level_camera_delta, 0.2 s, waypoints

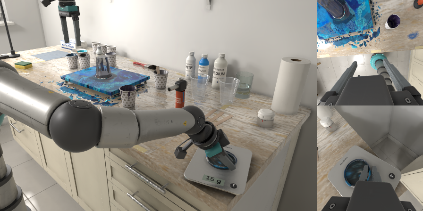R 209 465 582, 58 77 26, 13 23 -96, 13. L -351 209 1038, 0 100 0, 73 0 -68, 80. Camera 510, 0 43 90, 100 -1 0

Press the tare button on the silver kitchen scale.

R499484484491499504500 L500500500
